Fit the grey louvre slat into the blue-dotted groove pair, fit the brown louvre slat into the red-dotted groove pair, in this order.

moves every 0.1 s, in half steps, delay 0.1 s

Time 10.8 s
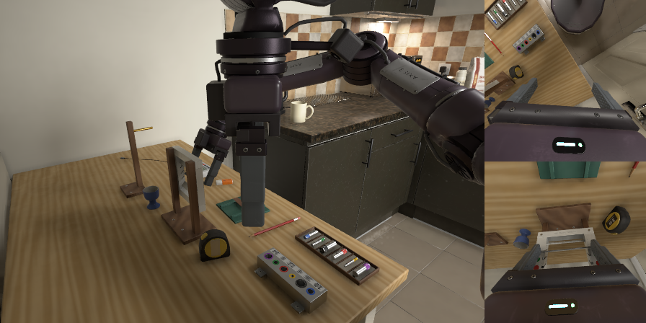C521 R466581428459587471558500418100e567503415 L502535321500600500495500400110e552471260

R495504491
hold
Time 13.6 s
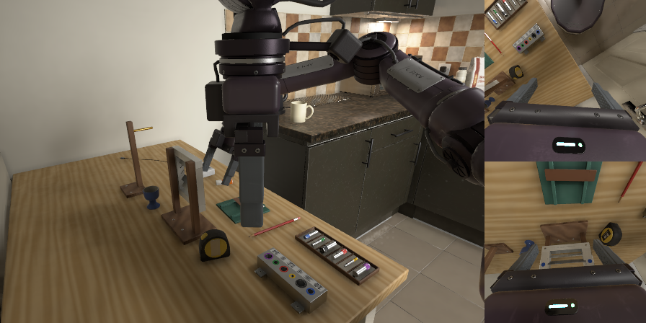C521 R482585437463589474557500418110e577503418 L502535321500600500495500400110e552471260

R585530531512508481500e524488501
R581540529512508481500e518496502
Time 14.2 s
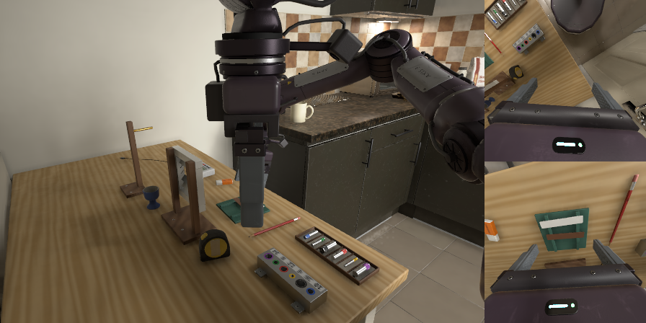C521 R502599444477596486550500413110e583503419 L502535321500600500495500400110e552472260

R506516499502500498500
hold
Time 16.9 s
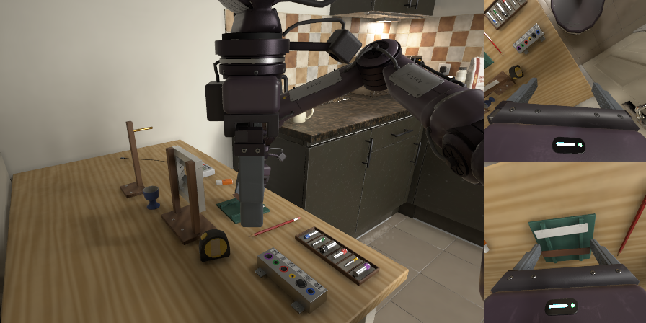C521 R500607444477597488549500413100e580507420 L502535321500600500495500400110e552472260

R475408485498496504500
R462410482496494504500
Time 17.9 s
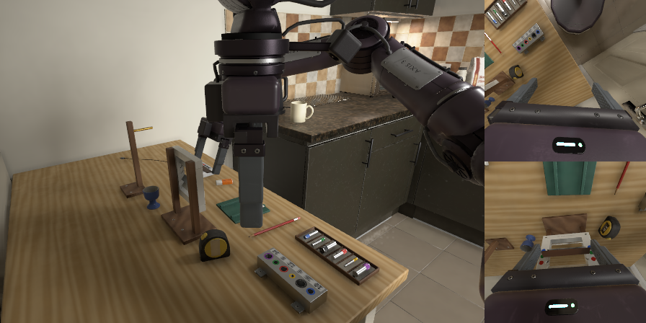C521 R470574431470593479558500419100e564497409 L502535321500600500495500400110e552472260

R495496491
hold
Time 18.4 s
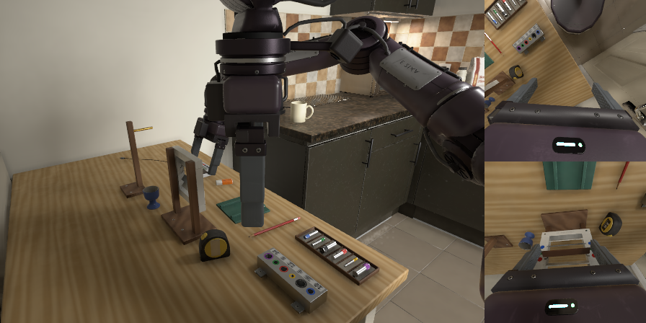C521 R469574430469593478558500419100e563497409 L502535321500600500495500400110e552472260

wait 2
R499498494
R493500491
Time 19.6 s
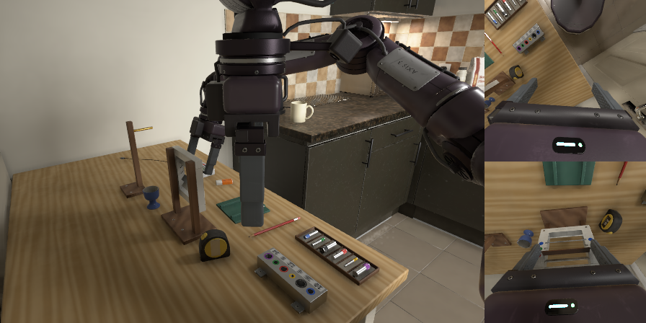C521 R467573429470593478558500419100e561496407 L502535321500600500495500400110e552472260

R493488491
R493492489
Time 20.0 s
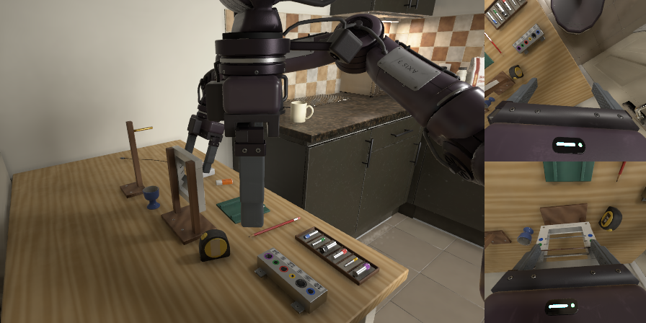C521 R466572427470593478559500419100e560496407 L502535321500600500495500400110e552472260

R499502494
hold
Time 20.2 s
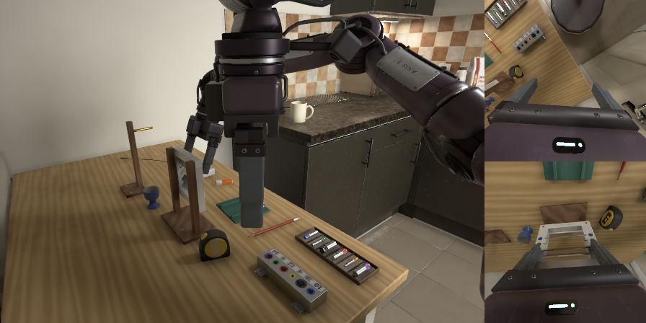C521 R465572427470593478559500419100e560496407 L502535321500600500495500400110e552472260

hold
hold
R502496496500500500511
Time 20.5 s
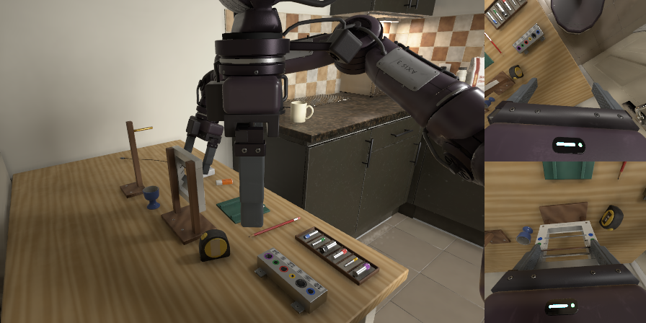C521 R465572427470593478559500419100e560496407 L502535321500600500495500400110e552472260

hold
hold
hold
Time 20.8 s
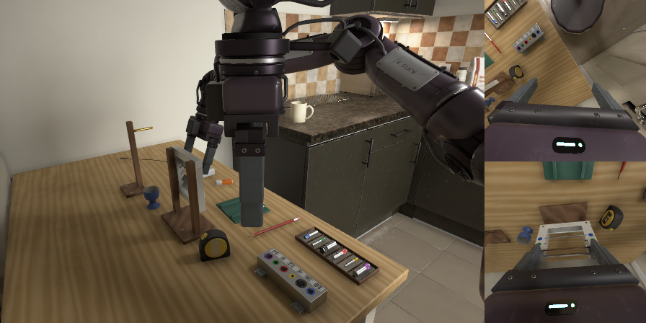C521 R465572427470593478559500419101e560496407 L502535321500600500495500400110e552472260

R502498498
hold
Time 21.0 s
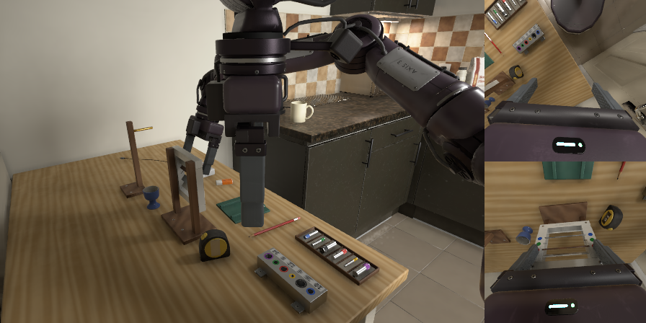C521 R465572427470593478559500419110e560496407 L502535321500600500495500400110e552472260

hold
hold
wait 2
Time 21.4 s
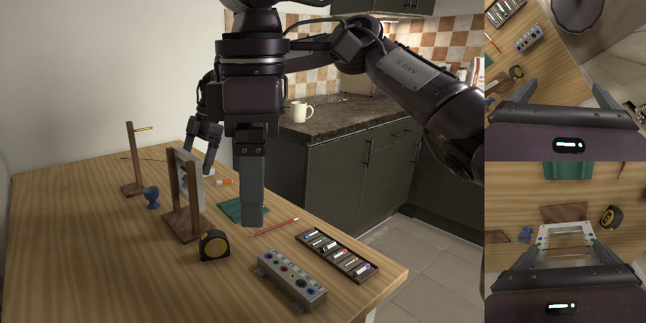C521 R465572427470593478558500419110e560496407 L502535321500600500495500400110e552472260

R512498503
R525496513
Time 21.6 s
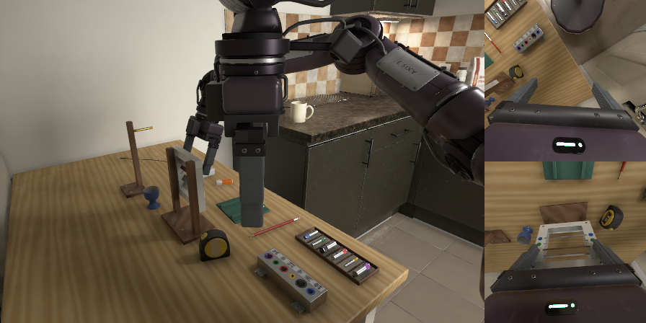C521 R465572427470593478559500419110e560496407 L502535321500600500495500400110e552472260

R540490524
R551482534
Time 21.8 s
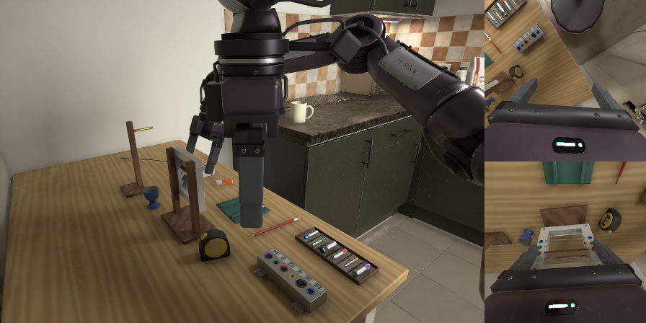C521 R468572429470593478559500419110e561496408 L502535321500600500495500400110e552472260

R555476534
R551474532
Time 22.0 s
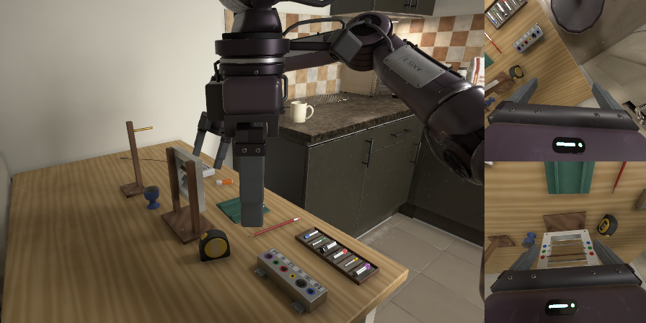C521 R475569434469593478559500419110e568494410 L502535321500600500495500400110e552472260

R540478524
R527484515
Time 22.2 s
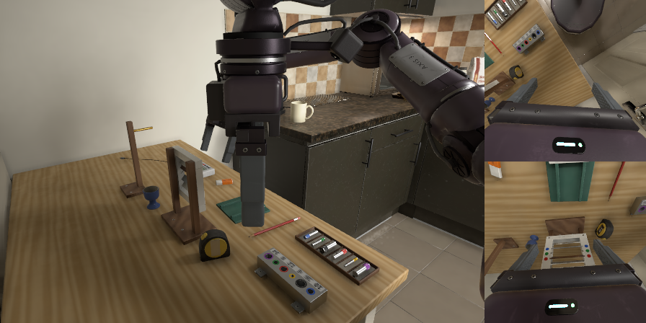C521 R480567438469593478559500419110e571493410 L502535321500600500495500400110e552472260

R514492505
hold
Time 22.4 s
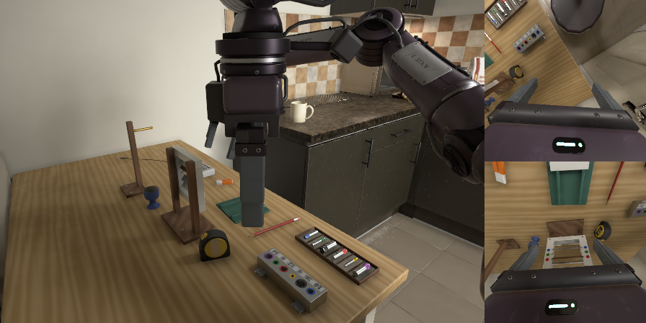C521 R481566439470593478559500419110e571493410 L502535321500600500495500400110e552472260

hold
hold
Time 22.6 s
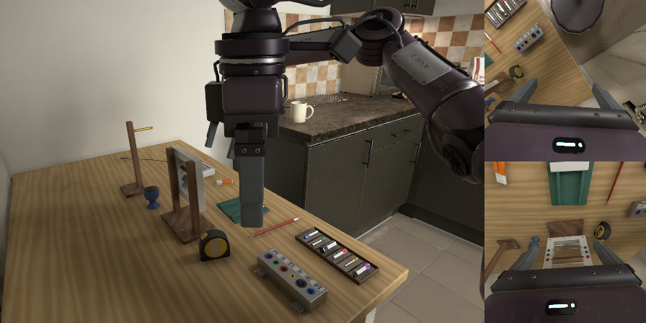C521 R481566439470593478559500419110e571493410 L502535321500600500495500400110e552472260

hold
hold
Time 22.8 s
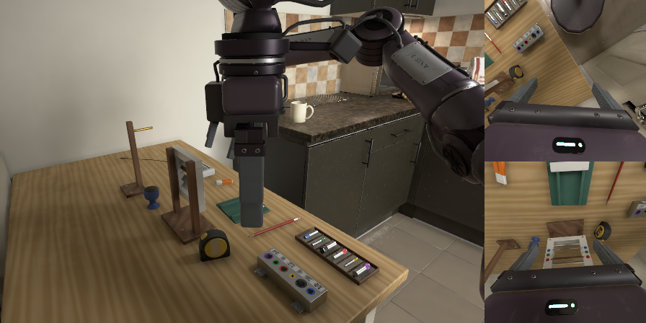C521 R481566439470593478559500419110e571493410 L502535321500600500495500400110e552472260

hold
hold
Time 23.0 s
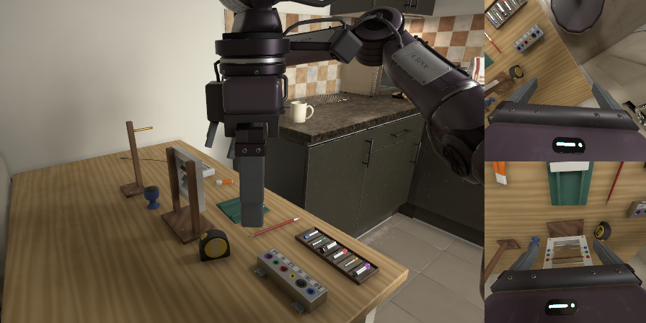C521 R481566439470593478559500419110e571493410 L502535321500600500495500400110e552472260

hold
hold
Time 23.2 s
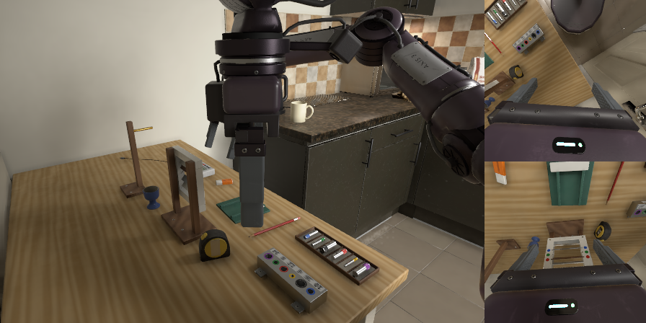C521 R481566439470593478559500419110e571493410 L502535321500600500495500400110e552472260

done
